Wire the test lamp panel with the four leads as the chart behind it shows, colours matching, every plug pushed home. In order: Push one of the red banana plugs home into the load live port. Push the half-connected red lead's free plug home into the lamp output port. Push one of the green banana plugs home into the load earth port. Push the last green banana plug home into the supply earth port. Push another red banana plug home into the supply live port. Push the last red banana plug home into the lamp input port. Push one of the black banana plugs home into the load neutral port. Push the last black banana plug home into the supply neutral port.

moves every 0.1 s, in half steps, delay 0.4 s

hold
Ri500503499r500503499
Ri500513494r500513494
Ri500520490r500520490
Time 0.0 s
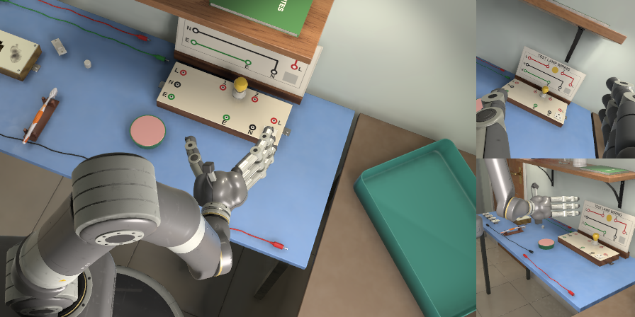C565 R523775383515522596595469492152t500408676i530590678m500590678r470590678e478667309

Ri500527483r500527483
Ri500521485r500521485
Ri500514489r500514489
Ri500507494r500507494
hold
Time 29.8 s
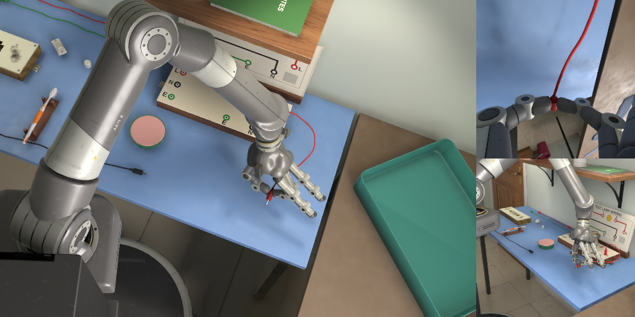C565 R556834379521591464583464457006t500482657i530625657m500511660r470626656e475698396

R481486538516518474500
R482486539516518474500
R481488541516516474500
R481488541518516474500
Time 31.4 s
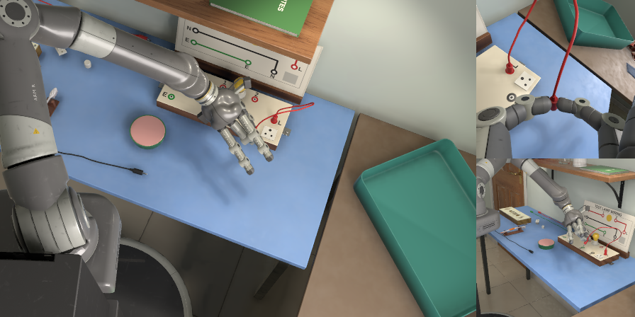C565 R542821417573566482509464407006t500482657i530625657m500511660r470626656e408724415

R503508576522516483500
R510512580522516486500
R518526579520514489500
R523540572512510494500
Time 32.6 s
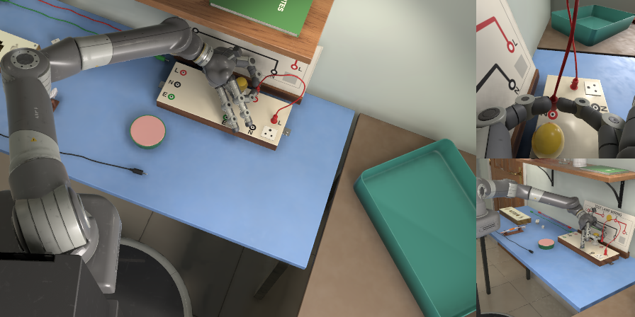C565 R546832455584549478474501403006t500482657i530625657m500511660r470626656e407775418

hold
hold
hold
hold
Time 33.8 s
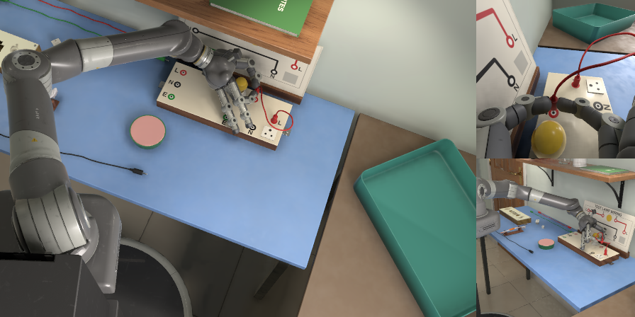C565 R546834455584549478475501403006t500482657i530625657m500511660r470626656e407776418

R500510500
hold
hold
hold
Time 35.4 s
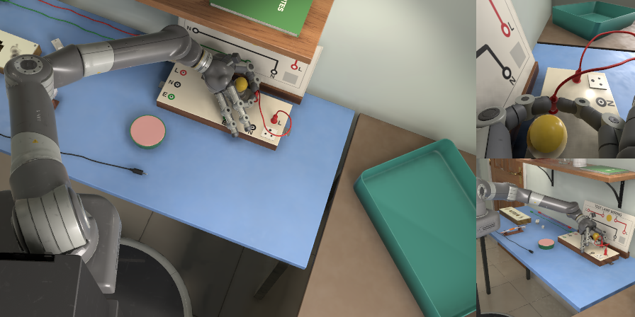C565 R546839455585548478475500403006t500481657i530625657m500511660r470626656e408780418

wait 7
Rt500507496m500488493r500501499
R501498498497500500500t500500499m500499500r500499500
R501492498494500501500t500498500m500501500r500499500
R502486501490500503500t500497500m500503500
R503480502488500504500r500503497
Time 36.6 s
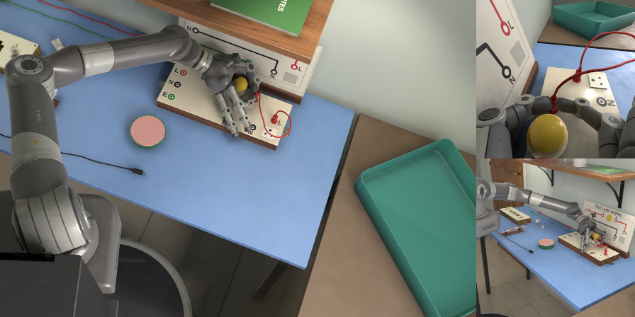C565 R546839455585549478475500403006t500481657i530625657m500511660r470626656e408780418

R504482501488500504500t500499500m500503500
R502488501492500501500m500503500
Rt500501500m500502500
hold
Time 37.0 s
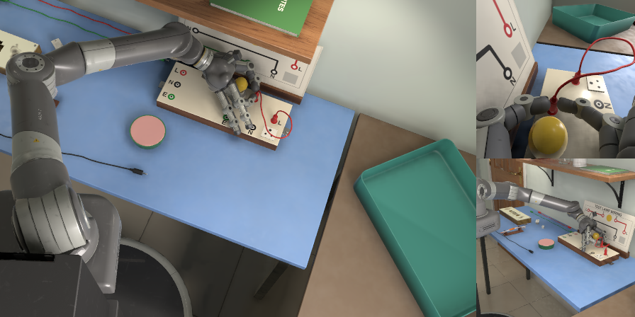C565 R546837455584549475475494403010t500479657i530625657m500513660r470621660e409778418

hold
R504500501t500505501m500495500r500503497
R506502499t500505501
R504502501t500505500m500495500
R502502501t500504500m500495500
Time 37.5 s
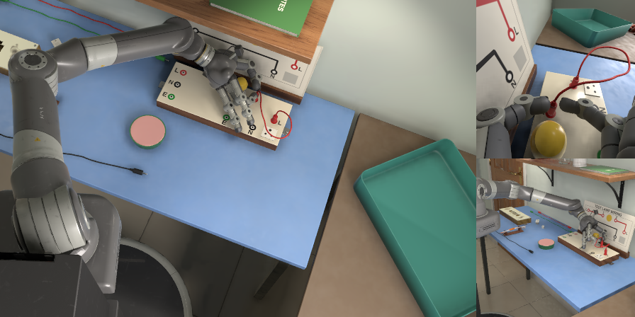C565 R547835455583548473475489404012t500480657i530625657m500516660r470622660e411776419

R500502500t500504500m500495500
R500506497t500499500m500498500
R500518497t500505497i500498501m500491495r500502498
R500532497t500511493i500495504m500482488r500499501
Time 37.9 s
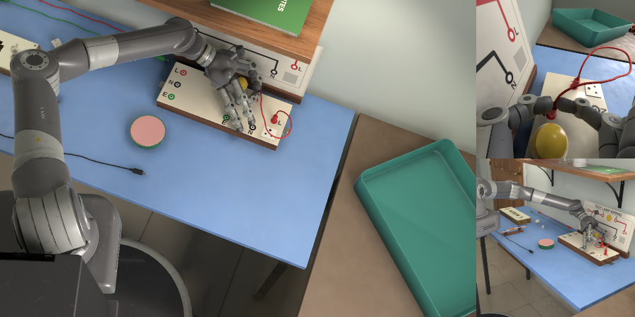C565 R548835455583548473475489404004t500484658i530625657m500511660r470621660e411777419

R501540496t500516490i500493506m500476483r500495504
R499540494t500515491i500492506m500478485r500493505
R497540493i500492506r500492506
R497538493i500492506r500492505
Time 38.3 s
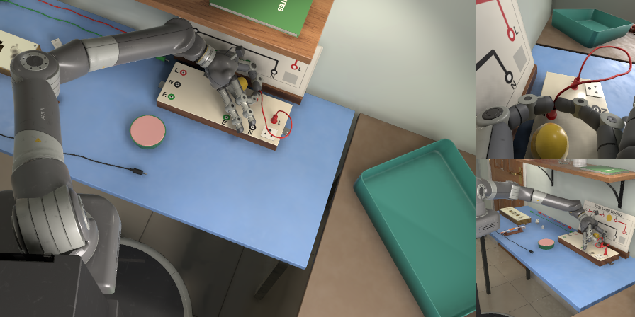C565 R548836455584548473475490404000t500485658i530623659m500509660r470620661e411777419

R499524494i500492505r500492505
R500510497i500492505r500493504
R500502497i500492505r500493504
R498498499i500492505r500493504
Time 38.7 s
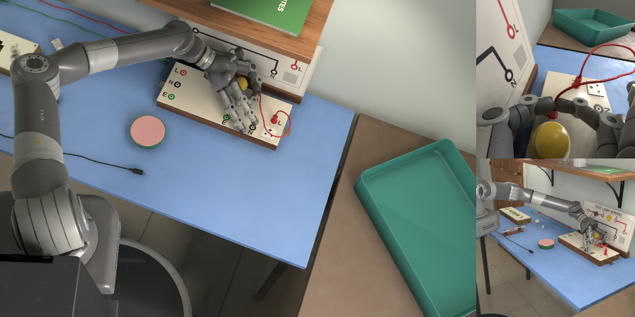C565 R548837455584547474476491403000t500486657i530614666m500508659r470612667e412779419

Ri500493504r500494503
R500498500
hold
Rt500515491i500498501r500497501
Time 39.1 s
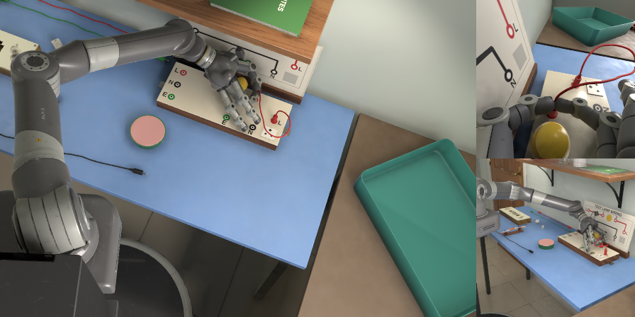C565 R548837455583548473475490404000t500486657i530604672m500508659r470603673e411778419

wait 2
Rt500512492i500502499m500481487r500502499
R498500499t500503497i500512493m500494495r500514493
Rt500492501i500516490m500509500r500521487
R497496500t500489500i500522485m500515501r500524484
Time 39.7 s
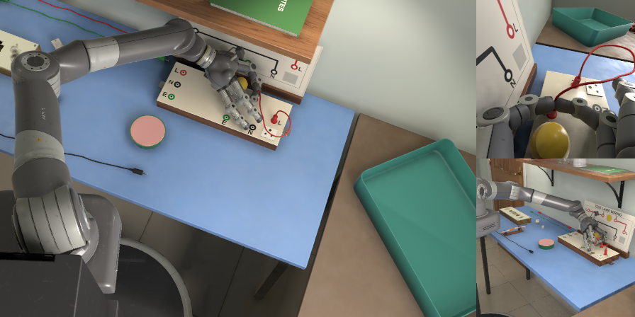C565 R548837455583548473475489404000t500486657i530598675m500508659r470596676e412778419

R489478502t500489501m500516502
R478458504t500490500i500511491m500509501r500509492
R467436501t500492500m500503500
R456426496501502498500t500498500r500503498
R447422492502504497500t500501500m500499500r500505496
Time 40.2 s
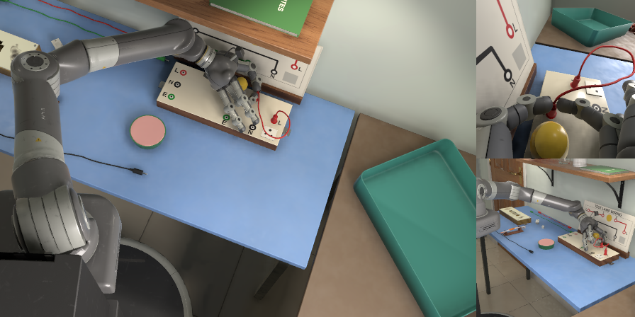C565 R547836455583548473475489404009t500482658i530614666m500514659r470615664e411778419

R439426489503508495500t500503500r500504496
R430434488505510493500r500501499
R422444489505512493500
R415458496506512495500
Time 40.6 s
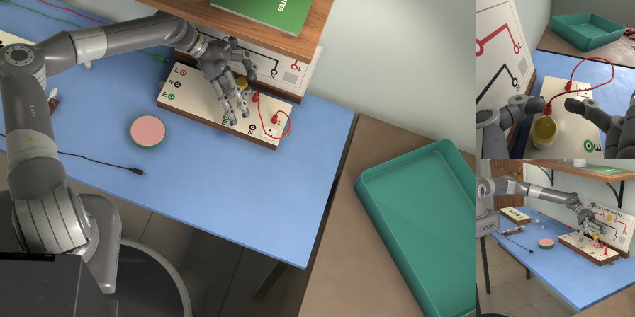C565 R540824455584548473475490404027t500472657i530623659m500523660r470621660e403770418

R409476504506512495500
R407496518506508499500
R409516529507504505500
R417530537505500511500
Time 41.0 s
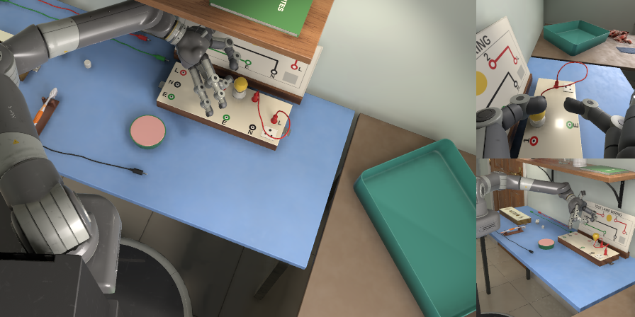C565 R527810453584546471470494405024t500475657i530623659m500522660r470625657e390764413

R426540546501494516500
R434548552502490518500
R439552555502490521500
R445554557499488522500
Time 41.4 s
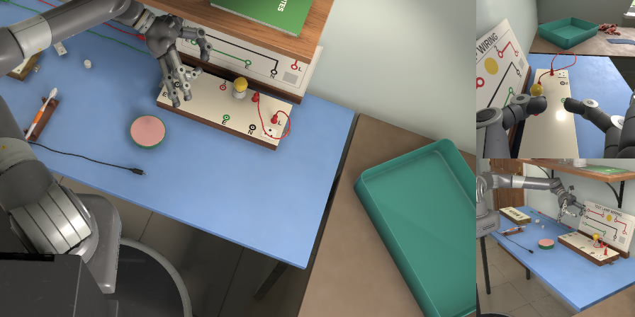C565 R505807456582547469464500407024t500475657i530623659m500522660r470625657e381764406

R452554557498484523500
R457556558500484524500
R461558558500486524500
R467560557498486523500
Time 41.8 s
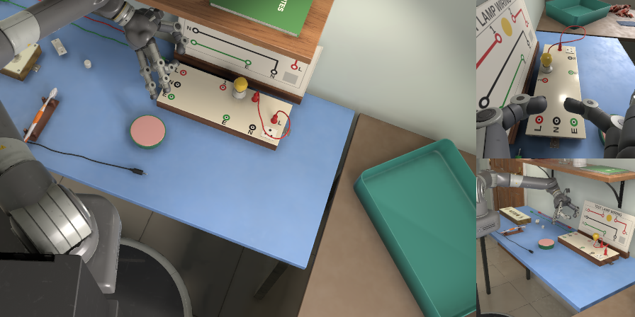C565 R489817468577558474470497405024t500475657i530623659m500522660r470625657e380762406

R470560553499486519500
R478552541500490514500
R486542527500494507500
R496524512
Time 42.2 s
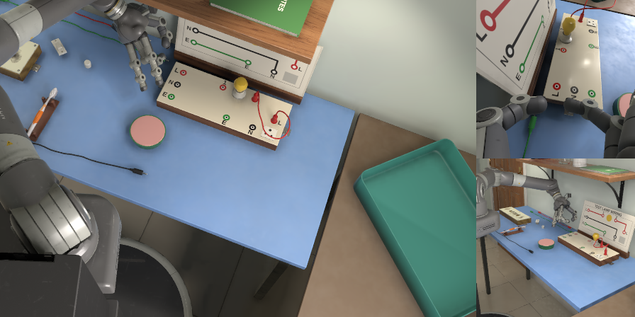C565 R479830481569570481482492402024t500475657i530623659m500522660r470625657e385760410

R499508504500498503500
hold
R501498498502500501500
hold
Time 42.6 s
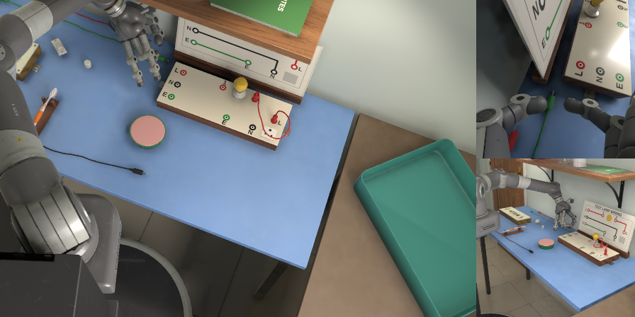C565 R474842490562577485489489401024t500475657i530623659m500522660r470625657e392762414

hold
R500510500
R502520501
R502528501
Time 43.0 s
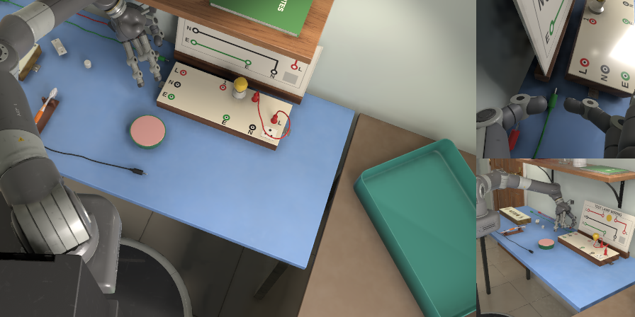C565 R474843491562577486490489401024t500475657i530623659m500522660r470625657e393762414

R500532500
R501528498
R500520500
R500516500
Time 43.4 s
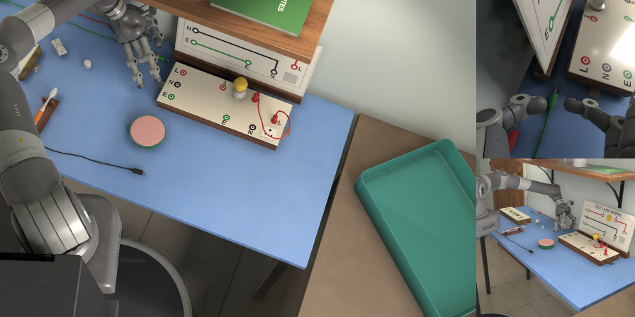C565 R474844491562577486490490401024t500475657i530623659m500522660r470625657e393764414

R500514500
hold
Rt500500501
hold
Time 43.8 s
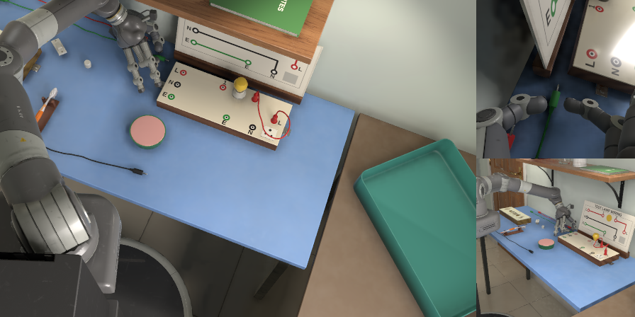C565 R474851491562577486490490401024t500475657i530623659m500522660r470625657e394767414

hold
R498506499t500504500m500495500
R498508499500500500500
Rm500495500
R500508497500500500500t500503501m500495500
Rt500503501m500495500
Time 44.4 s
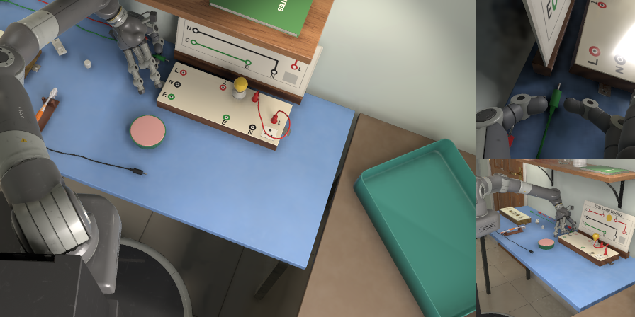C565 R474852491562577486490490401023t500476657i530623659m500522660r470625657e395768414

Rt500503501m500495500
Rt500503500m500495500
Rt500499500m500499499
Rt500504498i500499500m500491495r500496504
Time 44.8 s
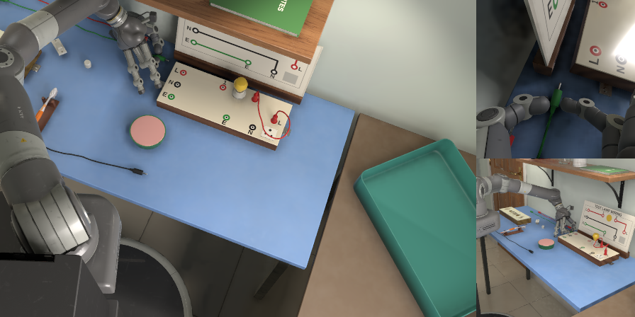C565 R474852491562577487491490401014t500479657i530623659m500517660r470625656e394768414

Rt500509495i500496503m500483489r500493506
Rt500513493i500493505m500478486
Ri500494505r500492506
Rt500515493i500505496m500478486r500502499
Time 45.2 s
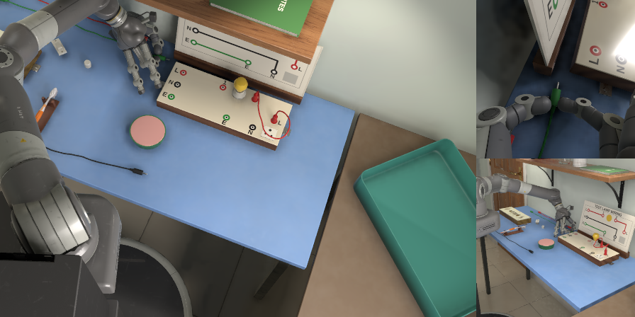C565 R474852491562577487491490401009t500481657i530623659m500513661r470625656e394768414

Ri500505496m500478485r500503497
Ri500505496r500499501
Ri500505496r500495505
Rr500495505
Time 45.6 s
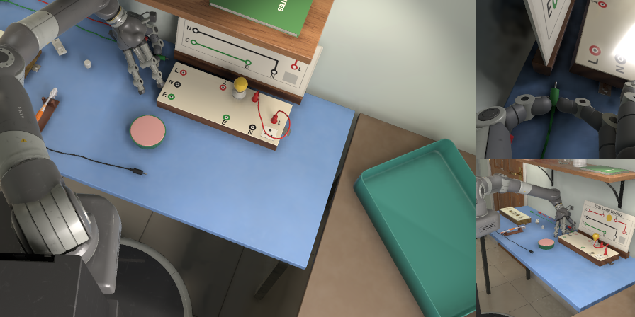C565 R474852491562577486491490401007t500481657i530612668m500512660r470623658e395768414

Rt500514492i500505496
Ri500505496m500477484r500497503
hold
hold
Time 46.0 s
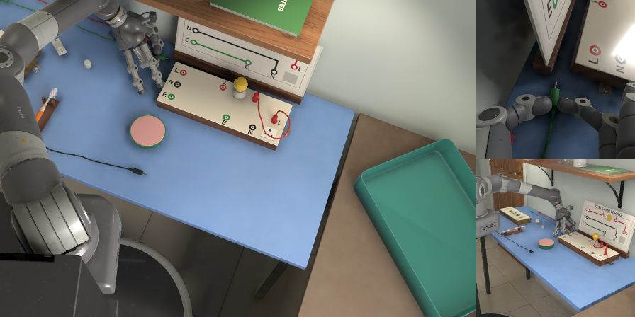C565 R474852491562577486491490401006t500482657i530615666m500512660r470625657e395768414

hold
R501500498
R502490497
R503474485
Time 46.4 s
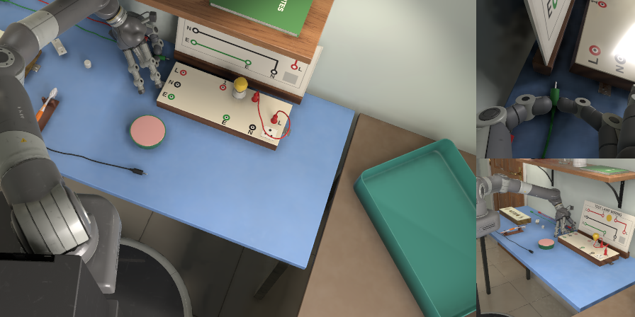C565 R474852491562577486490490401006t500482657i530620661m500512660r470624658e395768414

R505460472i500505495r500505495
R513448453503502500500r500505495
R524442438506508499500
R530446436512516496500i500505495
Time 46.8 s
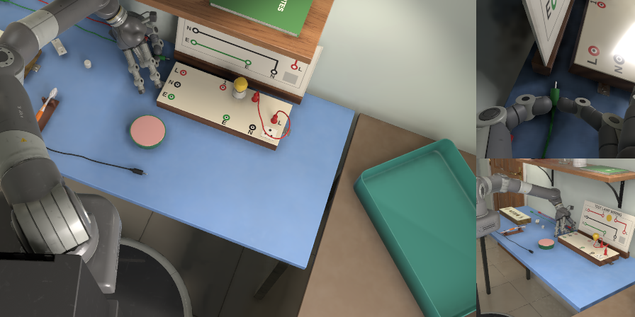C565 R474852491562577486490490401006t500482657i530621660m500512660r470621660e394767414

R534456441519522494500r500505496
R533464450522524496500
R531470456526526498500
R530474460527524500500
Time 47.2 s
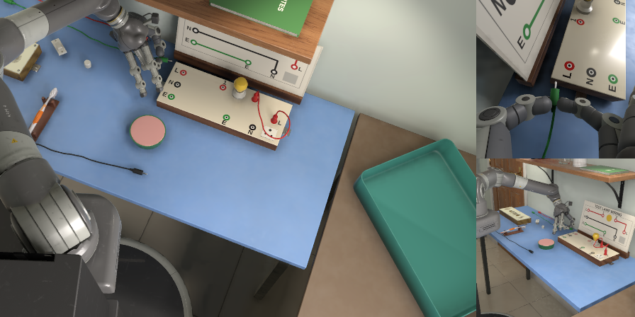C565 R477841481561578487488493401006t500482657i530622659m500512660r470621660e385758410

R530478465527522500500
R529482466528520502500
R530482467529518504500
R529482469530518506500
